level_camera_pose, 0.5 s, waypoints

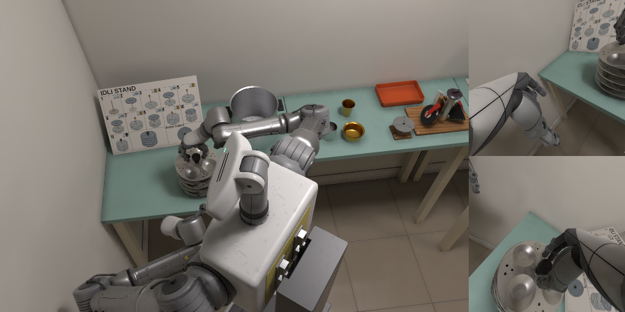R -217 1388 1005, 2 100 1, -100 2 -1, 43, tips 14 21 134, 25 80 136, 7 80 136, -11 44 70. L -263 1418 712, 9 97 25, 94 0 -34, 61, tips 10 1 134, 16 -103 136, 7 -47 80, -11 -44 71. Base. Camera 1564, -4 81 59, 100 5 0
R446847501502600501400502499043t500500500i500500500m500500500r500500500 L434855428509597525594500466061t500500500i500500500m500500500r500500500 B500500500

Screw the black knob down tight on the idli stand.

R446847501500600501448501414042t500501500i500499500
